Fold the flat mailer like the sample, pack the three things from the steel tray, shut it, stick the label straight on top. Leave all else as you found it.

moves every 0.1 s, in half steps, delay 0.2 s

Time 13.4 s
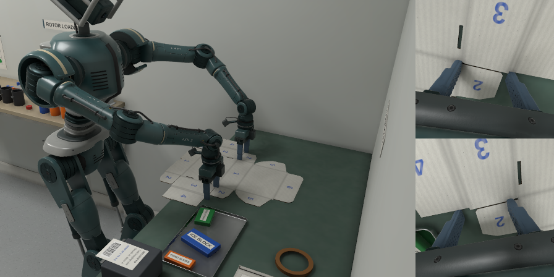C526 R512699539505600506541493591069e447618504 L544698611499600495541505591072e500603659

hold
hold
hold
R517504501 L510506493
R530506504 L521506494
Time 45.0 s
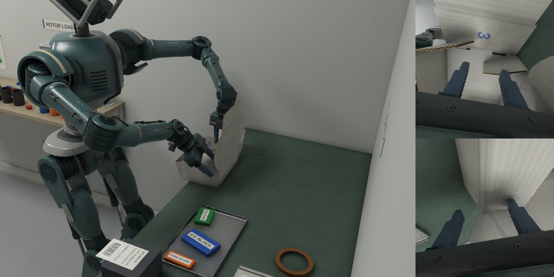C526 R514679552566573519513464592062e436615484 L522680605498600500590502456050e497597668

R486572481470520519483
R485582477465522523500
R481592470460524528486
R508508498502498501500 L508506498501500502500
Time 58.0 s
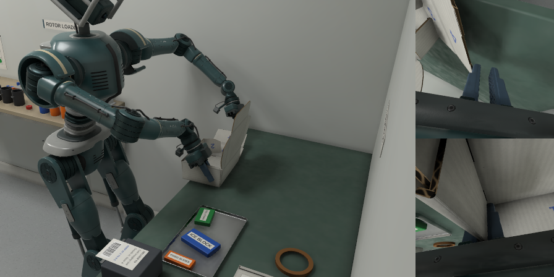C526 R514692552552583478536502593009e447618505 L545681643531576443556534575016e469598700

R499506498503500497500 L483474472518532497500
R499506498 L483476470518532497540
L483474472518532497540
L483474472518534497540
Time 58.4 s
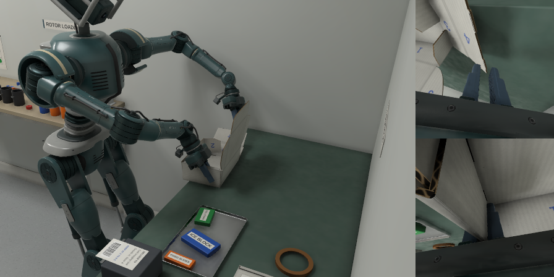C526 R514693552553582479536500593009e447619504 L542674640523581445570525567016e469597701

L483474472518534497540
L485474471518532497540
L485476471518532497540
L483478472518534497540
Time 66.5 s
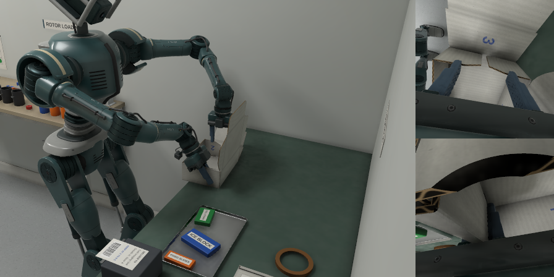C526 R513695552553582479536500593010e446621505 L522680607502600501593498465073e495597671

hold
R503538497496502501516
R503538495492506502500
R502536491490508501500e506512527
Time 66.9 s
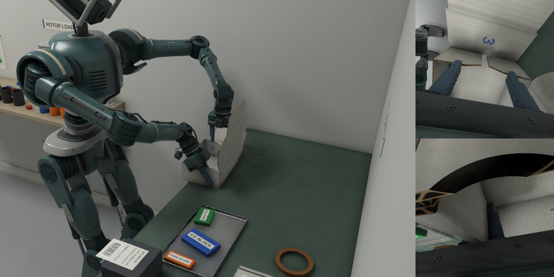C526 R513695552553582480536500593014e446621505 L522680607502600501594498465073e495597671

R502536491487508500500
R504536493489506497500 L499524502499500504500
R505536496
hold
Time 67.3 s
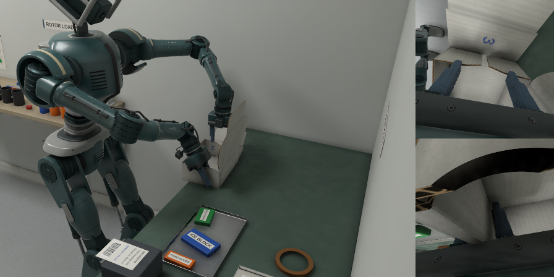C526 R512696551549583474539506592025e448620508 L522680607502600501594498465073e495597671

hold
R508518500498502492500
R509500502502498491500 L501516502501500504497
R509482504504496491500 L501478502501498504500e499484504
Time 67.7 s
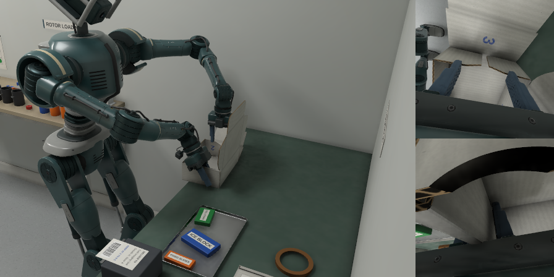C526 R512696551549584475539505592025e447620507 L522680607502600500594498465073e495597671

R509470504505494490500e502494491 L503434503497494503497e492468517
R503474503504496493500e497486484 L507424510490484503500
R500490500501498496497e501490496 L511446524485474505497
L517470530483470505500
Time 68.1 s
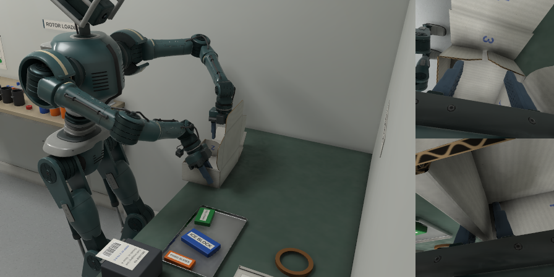C526 R514691552553582480536500593025e447618503 L522671608500600498595499468066e493592675

R502502501500500500497 L520478532482468503497
R498502501 L517482530482468503500
R498502501500500500497 L519484530480468504497
L520486532480468504500
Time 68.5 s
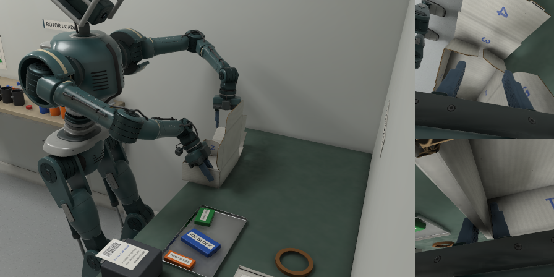C526 R514690552554582481535499594020e447618503 L526664615499599485600499491060e486592685

R500502500500500500497 L520488532482468503497
L521490529482468503500
R500500500500500500497 L521494529482468503497
L522498531482468503500
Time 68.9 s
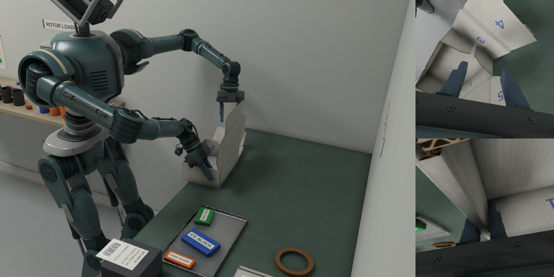C526 R513691552554582481535499594014e447618503 L530661621501596473599502512054e481593691

R502502499500500500497 L524504531482468503497
L524508531482468501500
R500502500 L524512531482468501497
L524514531482468503500
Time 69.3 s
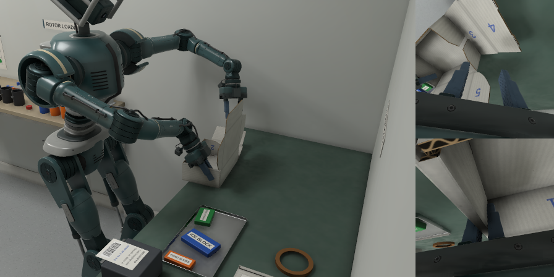C526 R514691552554582480535499594010e447618503 L535660627507592460593508536048e475594696

L525516530482470503497
L526516532482470503500
L526518532482468503497
L526518532482468503500
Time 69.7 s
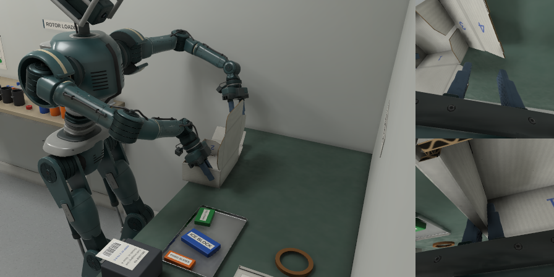C526 R514691552554582480535499594009e447618503 L540663634516585451582517555042e470596700

L524518533482468503497
L523528529482470503500
L519542523484472503497
L511558509492484500500
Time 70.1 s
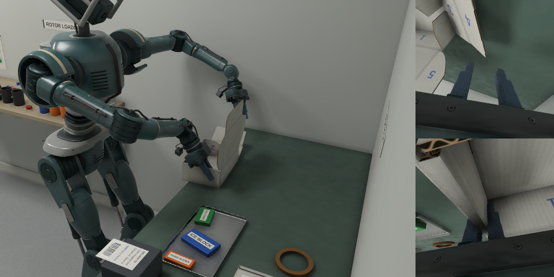C526 R514691552554582480535499594009e447618503 L547667642528578444563529572036e468597701

L501568498498494499497
L496574493
L496568493500500500497e525518480
L498542494e520508484
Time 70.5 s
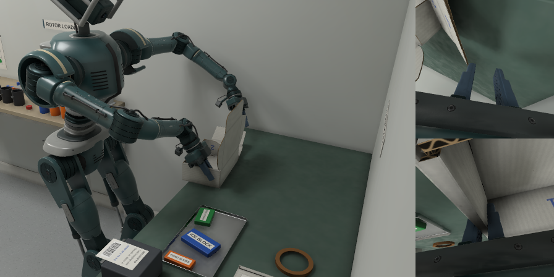C526 R514691552554582480535499594009e447618503 L549680643534574442555534576030e472601698

L501512498500500500497e507502494
hold
L498500501502500499497
hold
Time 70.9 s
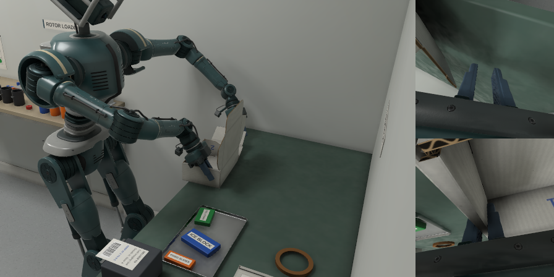C526 R514691552554582480535499594009e447618503 L548688643534574442555535576024e474602696

L500500500500500500497
hold
L500500500500500500496
L499498498
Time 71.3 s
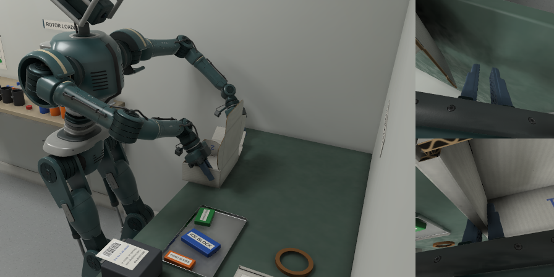C526 R514691552554582480535499594009e447618503 L548688643534575443555534576018e474602697

L494484487500500500503
L490470474500500500508
L488464466
L488464466498498501512
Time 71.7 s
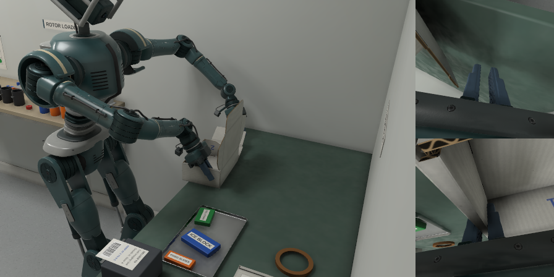C526 R514691552554582480535499594009e447618503 L547685641534575443555534576021e473600698

L488462466
L489462464500500500516
L490464459
L488468458500500500516
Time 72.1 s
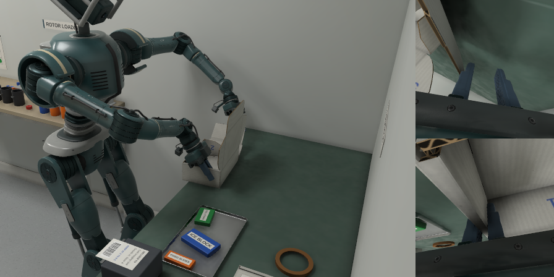C526 R514691552554582480535499594009e447618503 L544677633534574443554534577038e471597699

L486474454
L486480452500500500515
L487484450
L485490448498500501508
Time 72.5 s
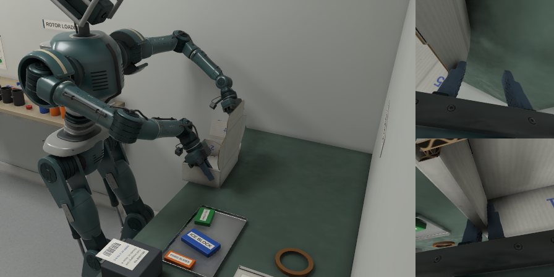C526 R514691552554582480535499594009e447618503 L542671625535574443555534577058e471596699

L483496449e524492483
L483500449501500502504
L483506451
L485518455
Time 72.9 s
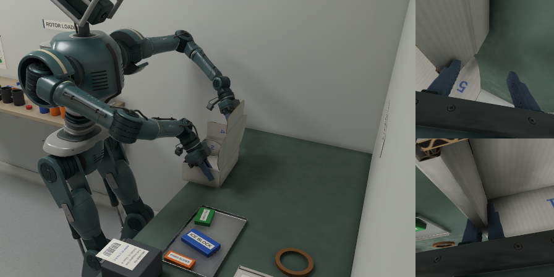C526 R514691552554582480535499594009e447617503 L538669613534574443554534577078e476595695

L486530458
L487540464498502501495
L490546472
L490548480500500500485
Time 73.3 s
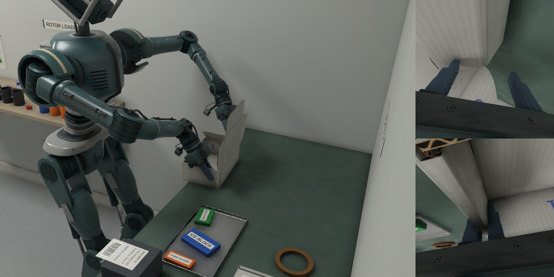C526 R513691552554582481535499594009e447617503 L535673603534575443554534577078e482596690

L491542490508494498500
L493536504515488495484
L495528510521486492500e507518490
L497524511524484491485e511514486
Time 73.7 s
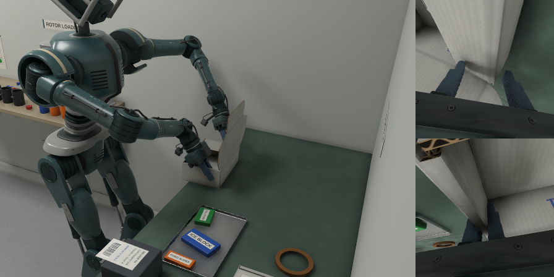C526 R514691552554582480535499594010e447617503 L533683600536576446553531579057e484602686

L499524511526482490500
L500522513526480490490
L499518511528480490500
L499510511528480490495
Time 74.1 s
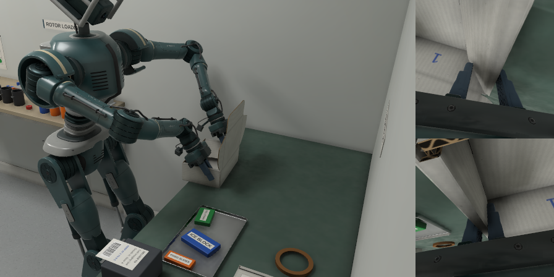C526 R513691552554582480535499594010e447618503 L532687602548581465543513589034e487606682

L498506509525482493500
L500504506519486494490
L501502504504496499490
L506500505493506504490
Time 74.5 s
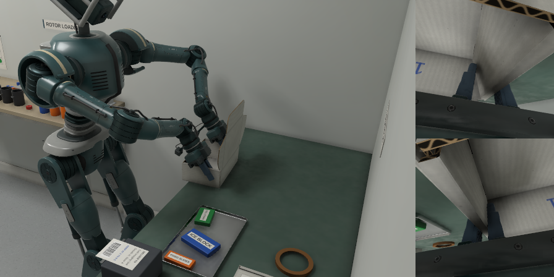C526 R513691552554582480535500594009e447618503 L532689603557582487531494595027e491609675

L506500505493508504490
L507496502497504503490
L505498503501502502491
L502500501502500499492
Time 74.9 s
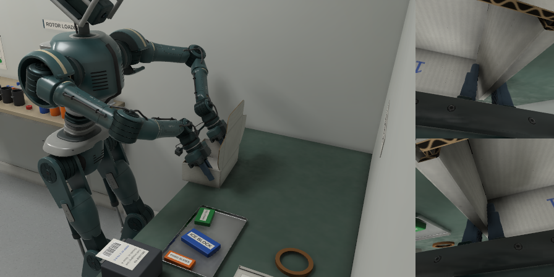C526 R514691552554582480535499594009e447618503 L532688604554582480535500594017e489608679

L502500501502500499492
L502500501502500499492
L502502499502498499493
L500502500
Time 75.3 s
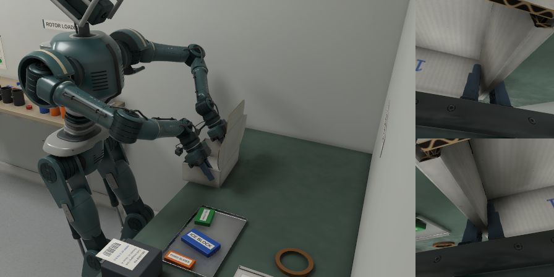C526 R514691552554582480535499594009e447618503 L533688604554582479535501593014e489608680

hold
L500500500504500499500
hold
hold
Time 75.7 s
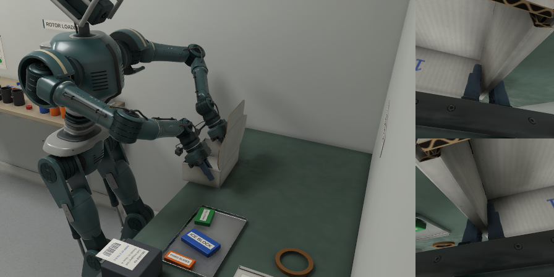C526 R514691552554582480535499594009e447618503 L533688604554582479535501594013e489608680

L502502499502500499500
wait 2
L500498500
R500502500500500500500 L500494500
L500494500
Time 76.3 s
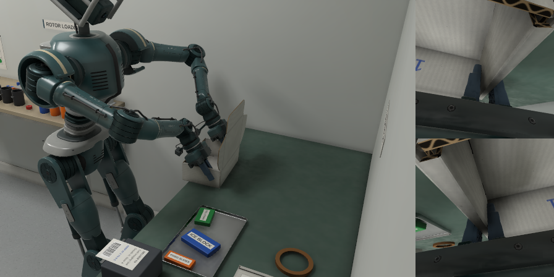C526 R514691552554582480535499594009e447618503 L533688604554582479535500594013e489608680

hold
hold
hold
hold
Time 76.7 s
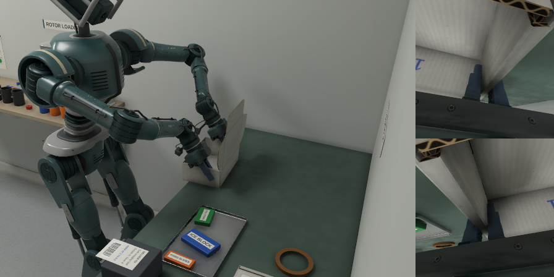C526 R514691552554582481535499594009e447618503 L533687604554582480535500594012e489607680

hold
L499508498
L499516498500500500510
L500516500500500500506
L501510502
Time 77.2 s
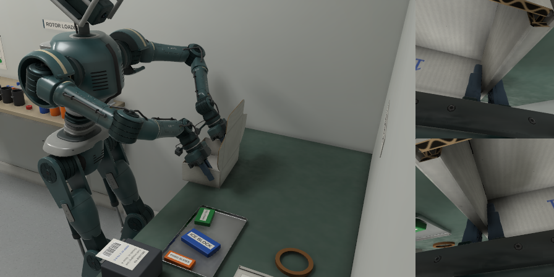C526 R513691552554582480535499594009e447618503 L533688604554582480535500594012e489608679

L501508502
L501508502
L501512502
L501514502
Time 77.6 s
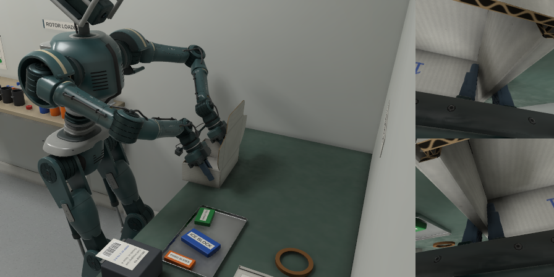C526 R513691552554582480535499594009e447618503 L532690603554582480535500594019e489609679

L499514502
hold
hold
L501506504502500501491
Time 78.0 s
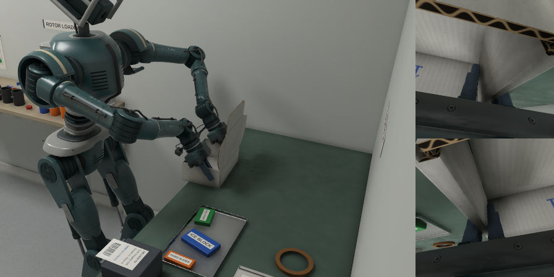C526 R513691552554582480535499594009e447618503 L532691603554581479535500594019e489610679

L501506504502500501491e505496494
L501506504502498499491e505496494
L501506502502500499493
L498506501502500501494
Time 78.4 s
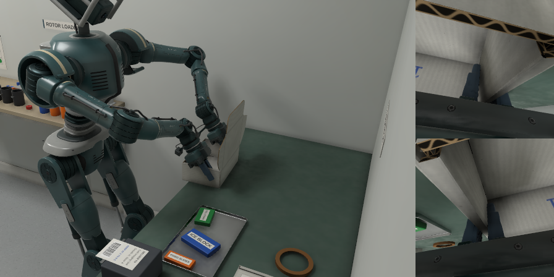C526 R513691552554582480535500594009e447618503 L532692604554582479535501594014e489609678

L498506501502500501494
L499506498502500501495
L499506498502500501495
hold
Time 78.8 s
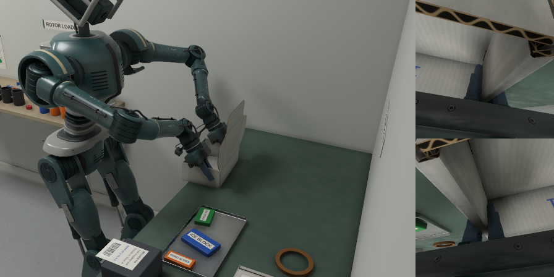C526 R513691552554582480535500594009e447618503 L533692604554582479535500594009e489609678

hold
L499514498501500502504
L498522499
L498530499
L498534499
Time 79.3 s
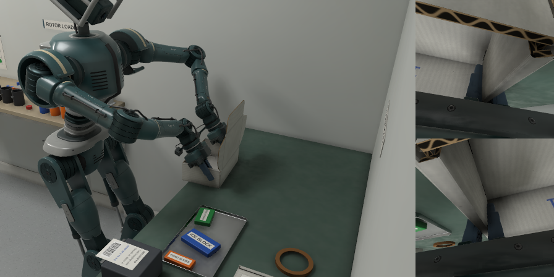C526 R513691552554582480535500593009e447618503 L533692604554582479535500593010e489609678

L498538499501500502504
L498542499
hold
L500538500501498496515
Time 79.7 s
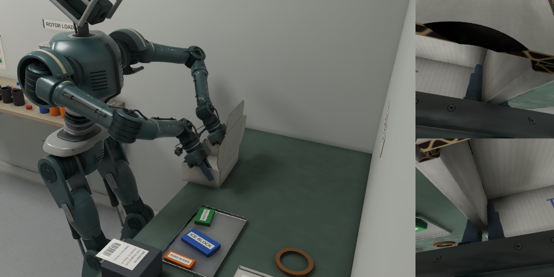C526 R513691552554582480536500593009e447618503 L532694604553583480536500593010e490610677

L501538502505496494500
L503536503508492493500
L504536505510490491500
L505536503509490489500
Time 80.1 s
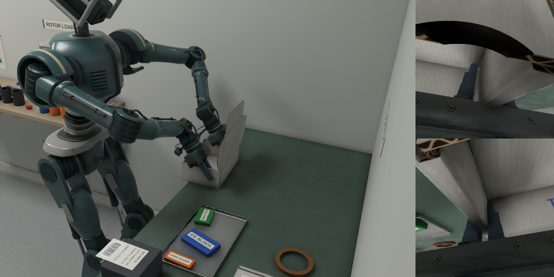C526 R513691552554582480536500593009e447618503 L532694605552584484534497594025e490610676

L504536501
L502536499502494491500
hold
L501536498
hold
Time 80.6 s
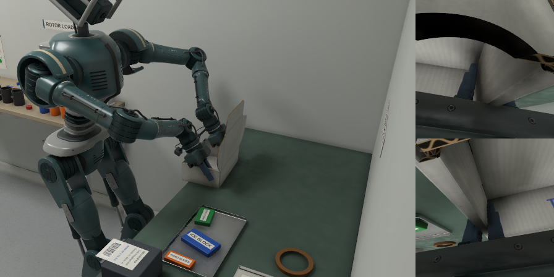C526 R513691552554582480536500593009e447618503 L533694606554584488532493595025e491610675

hold
L501516489492502494509
L497492484485508500500
L495458491494504508500e498470513
L492426500505498517500
L484420509511498524500
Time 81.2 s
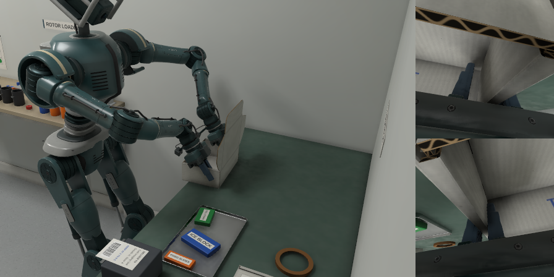C526 R513691552554582480535500594009e447618503 L532690604548586481536500593034e490607678

L480430516512500528500
L477442521511500530500
R499502496 L476448524511500530516
R486502481502502499500 L478450531513502530500
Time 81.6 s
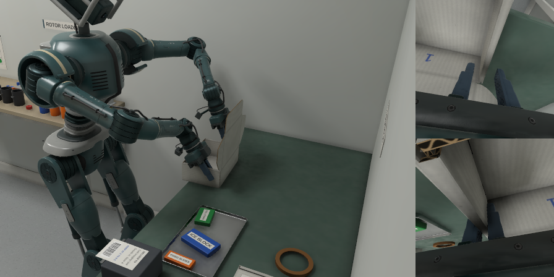C526 R513691552554582480535500594009e447618503 L527675607530595489536499593034e489598681

R473502464500504500500 L480446539513504530500
R466502456500504500500 L484442546513506530500
R466502454500504500500e479492456 L487446550510508526500
R468502453500504500500e479490458 L493468531507506517500
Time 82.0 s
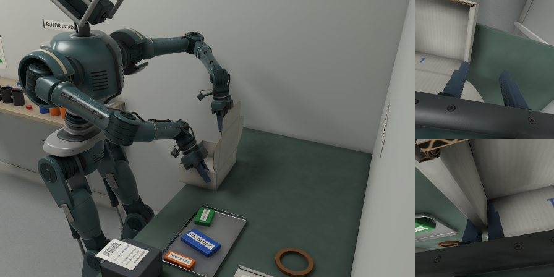C526 R508691546554582479537499593009e444618496 L523662616508600498539499592050e487593683

R468502453500506500500e478492461 L499490511
R466502454
R469502457500504500500
R482502474
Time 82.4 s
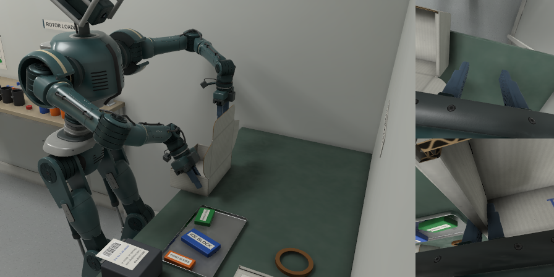C526 R501691536553582478540499592009e438616487 L522658620500600501542499591050e486592685

hold
hold
R500502500
hold
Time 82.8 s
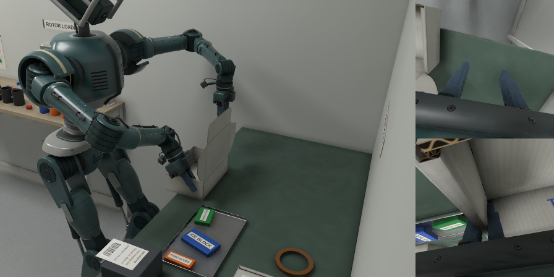C526 R499691532553582477541499591009e436615484 L522658620500600501542499591050e487592684

B504500500
B516500500
L502502499 B532500500
B545501501
B551501501
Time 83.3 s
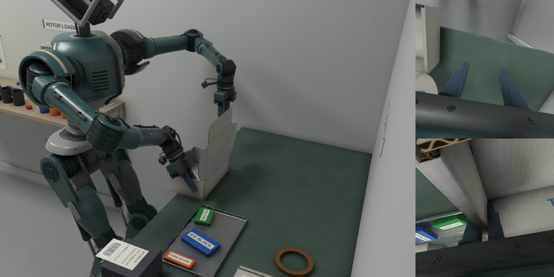C526 R500691531553582477541499591009e439616483 L524658619501600501542499591050e489592683

B549501500
B541500500
B529500500
B513500500
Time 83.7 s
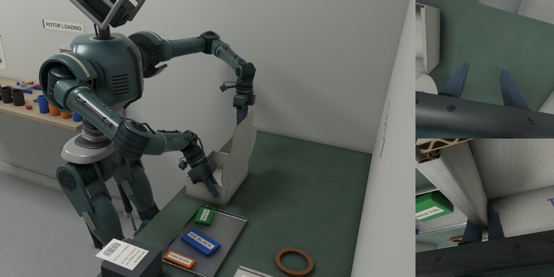C526 R523691522553582477541499591009e462615473 L546658609500600501542499591050e512592673

hold
hold
hold
hold
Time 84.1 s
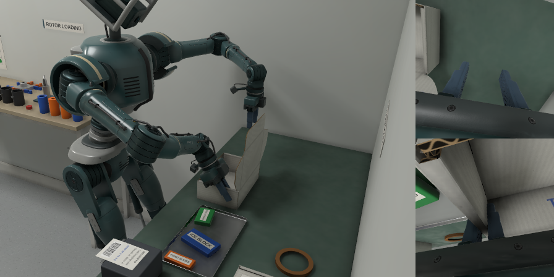C526 R528691520553582477541499591009e465615472 L551658607500600501541499591050e515592672

hold
hold
R500500500500500500525
hold
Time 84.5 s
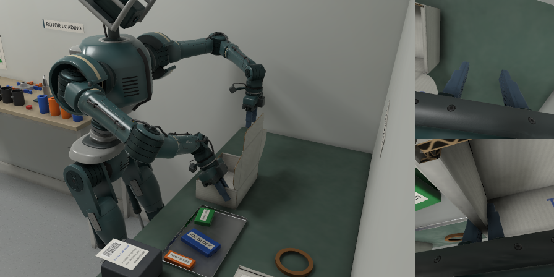C526 R527691520553582477541499591009e465615472 L550658607500600501541499591050e515592672

hold
hold
hold
hold
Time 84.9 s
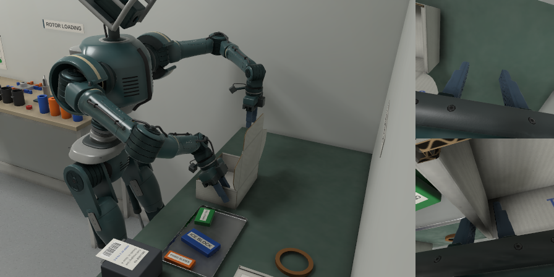C526 R527691520553582477541500591034e465615472 L550658607500600501541499591050e515592672

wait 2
R496486501502500506500
R490458503508500521500
R483438505513500530500
R472436504514500533500
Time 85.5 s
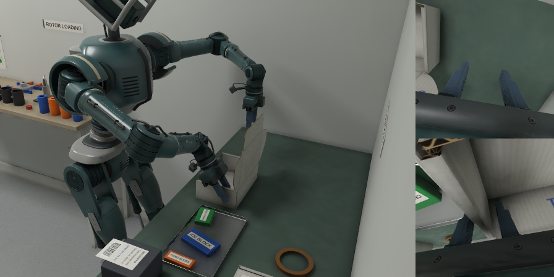C526 R526688520549584478541500591034e465612471 L550658607500600501541499591050e515592672

R465440500514500533500e492456479
R458444493514500533500e487458477
R449456475513504530538
R441472448511510522500
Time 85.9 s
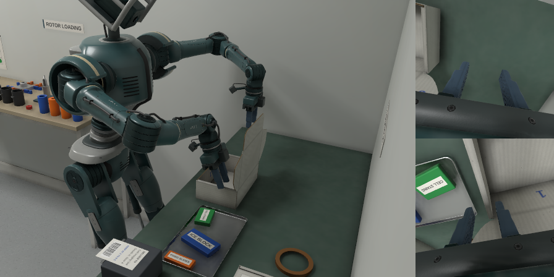C526 R520674520527595488542500591034e463603466 L550658607500600501541499591050e515592672

R439486426509514516500
R438494416507516510500
R445500412505516509500e420490448
R457502410505516509500e423488456
